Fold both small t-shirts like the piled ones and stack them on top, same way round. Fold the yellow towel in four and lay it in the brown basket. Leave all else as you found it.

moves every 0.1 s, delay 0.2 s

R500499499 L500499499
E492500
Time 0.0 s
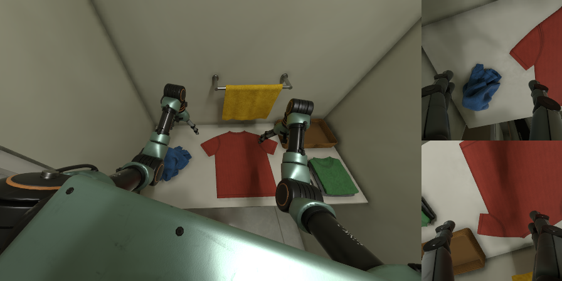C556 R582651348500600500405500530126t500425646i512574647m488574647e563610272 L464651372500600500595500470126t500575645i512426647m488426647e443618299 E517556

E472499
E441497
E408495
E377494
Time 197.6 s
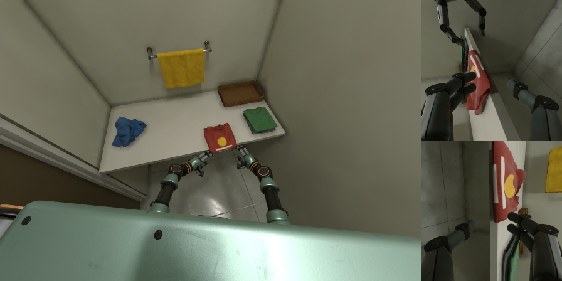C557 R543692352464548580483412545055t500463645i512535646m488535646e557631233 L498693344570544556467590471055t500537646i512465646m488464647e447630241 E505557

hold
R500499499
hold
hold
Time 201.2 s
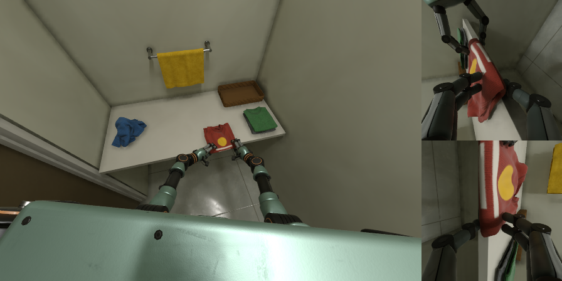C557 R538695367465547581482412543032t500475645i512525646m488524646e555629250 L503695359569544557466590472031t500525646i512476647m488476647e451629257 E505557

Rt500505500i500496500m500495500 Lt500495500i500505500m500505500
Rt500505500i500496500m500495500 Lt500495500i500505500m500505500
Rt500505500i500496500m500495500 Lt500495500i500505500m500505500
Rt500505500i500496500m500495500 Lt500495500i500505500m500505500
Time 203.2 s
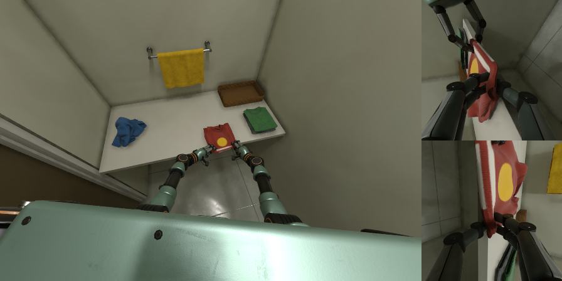C557 R538694367465547581482412543004t500489646i512509648m488510647e555629250 L503694359569544557466590472002t500509646i512490648m488490647e451629258 E505557

hold
Rt500530482
hold
hold
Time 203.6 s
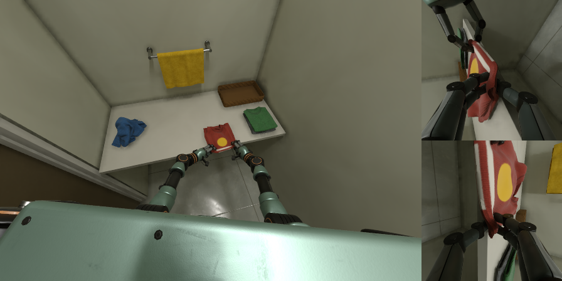C557 R538694367465547581482412543002t500490645i512509647m488509647e555629250 L504695359569544557466590472002t500509646i512490648m488490647e451629258 E505557

hold
hold
hold
hold
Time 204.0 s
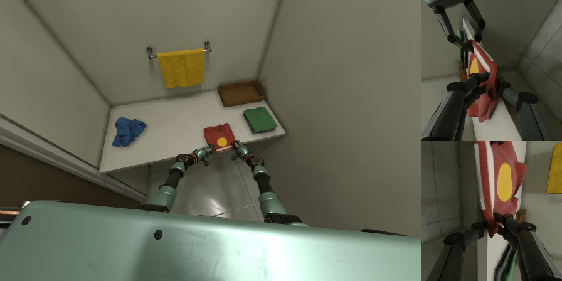C557 R538694367465547581482412543002t500490645i512509647m488509647e555629250 L504695359569544557466590472002t500509646i512490648m488490647e451629258 E505557

hold
hold
hold
hold
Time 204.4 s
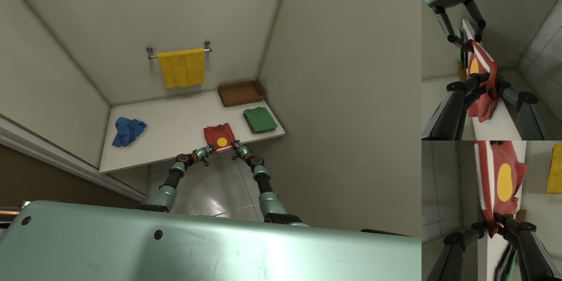C557 R538694367465547581482412543002t500490645i512509647m488509647e555629250 L503695359569544557466590472002t500509646i512490648m488490647e451629258 E505557

hold
hold
hold
R500494501501500500500 L499494502
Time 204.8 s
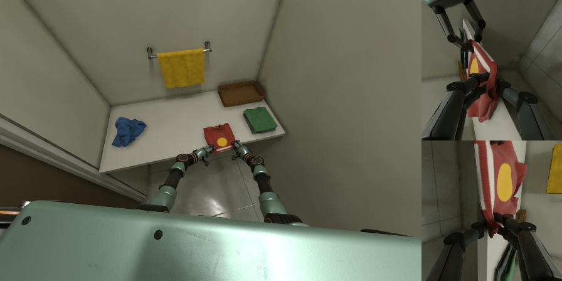C557 R538694367465547581482412543002t500490645i512509647m488509647e555629250 L503695359569544557466590472002t500509646i512490648m488490647e451629258 E505557

R500488504502501500500 L499487506500501500500
R500480508503502500500 L499479509501501499500
R500475511504502501500 L499474511501501499500
R499472512504502501500 L499472511501501499500
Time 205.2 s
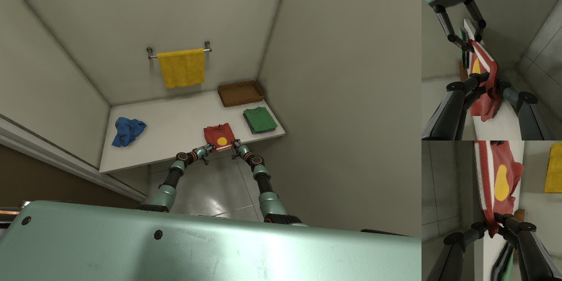C557 R538691368465545582483411542002t500490645i512509647m488509647e554629249 L503691360570544556466590472002t500509646i512490648m488490647e451629258 E505557

R499472511504502501500 L500472512501501499500
R500472512504503501500 L500472513501501499500
R500473513504503501500 L500473514501501499500
R500474515504502501500 L500473515501502499500
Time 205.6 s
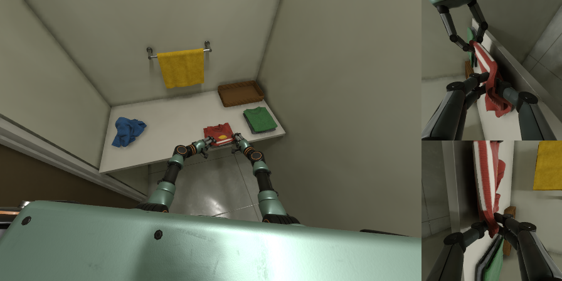C557 R538680373467540586485408537002t500490645i512509647m488509647e553629249 L503681365571542556467591474002t500509646i512490648m488490647e450629258 E505557

R500475516504502501500 L500474517501502499500
R501475516504503501500 L501475517501501499500
R501475516504503501500 L501476516501501499500
R501475517504502501500 L501474517501501498500
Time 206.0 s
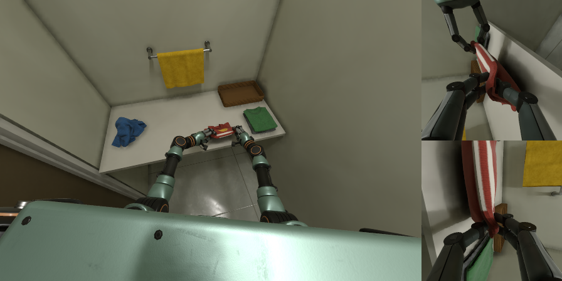C557 R538670380470535589488406533002t500490645i512509647m488509647e552628251 L504670372573541555467591475002t500509646i512490648m488490647e450628262 E505557

R501476516504502501500 L501475517501501499500
R502476518504503501500 L502476518501501499500
R502477518504503501500 L502477518501501499500
R501477519504502501500 L501477519501501499500
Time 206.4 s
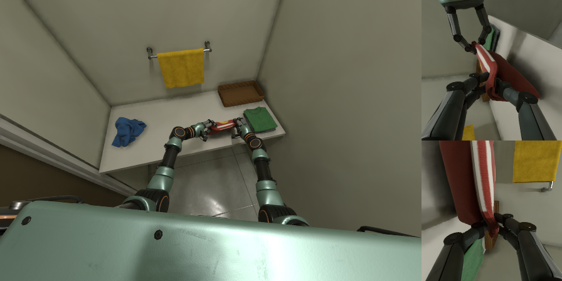C557 R539661387473530591490405528002t500490645i512509647m488509647e551627255 L504660380574539554469592477002t500509646i512490648m488490647e450626269 E505557

R501477518503502501500 L501477519501501499500
R501477518503502501500 L501478518501501499500
R501476519504503501500 L502476519501501499500
R502477519504503501500 L502476519
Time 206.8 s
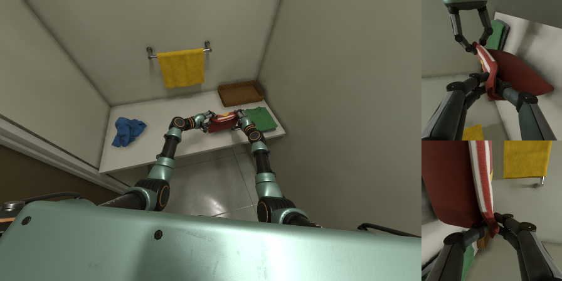C557 R539652395475525593492403524002t500490645i512509647m488509647e551625261 L505651388576537554470593478002t500509646i512490648m488490647e450623276 E505557

R502478518504502501500 L502477519501502500500
R502477519504502501500 L501477519501502499500
R502478518503502501500 L501477519
R501477518503503501500 L501477518501501499500
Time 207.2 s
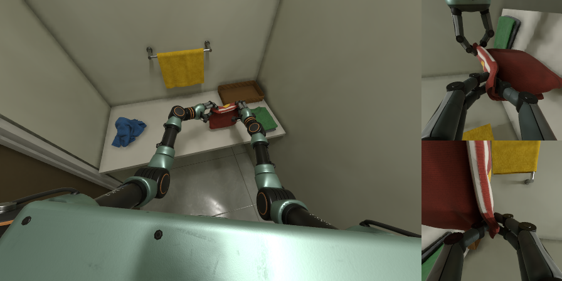C557 R540643403478520596494402519002t500490645i512509647m488510647e551622267 L506642396577536552470593480002t500509646i512490648m488490647e450618285 E505557

R501477517503503501500 L502477518
R501481513503502501500 L501482513
R501486509 L501486509
R501492504 L501492504
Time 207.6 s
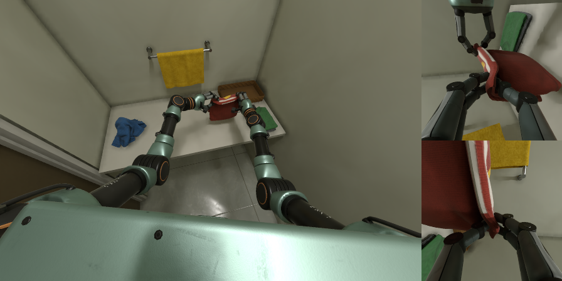C557 R541634411481516597496401515002t500490645i512509647m488510647e551618274 L507634404578535552471594481002t500509646i512490648m488490647e450612293 E505557

R501496500501500500500
R500498498 L500498498
hold
hold
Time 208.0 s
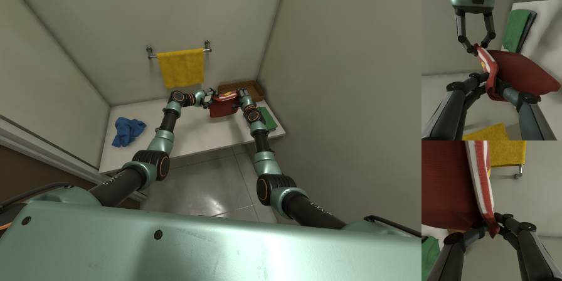C557 R541632413481514597497401514002t500490645i512509647m488510647e551616277 L507631406578535552471594481002t500509646i512490648m488490647e450609296 E505557

hold
R500498498
R500498497
L500498497
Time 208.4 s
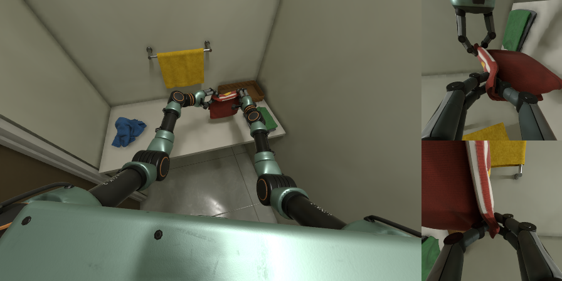C557 R541632413482514597497401513002t500490645i512509647m488510647e551616277 L507631406578535552471594481002t500509646i512490648m488490647e450609296 E505557

hold
hold
hold
hold
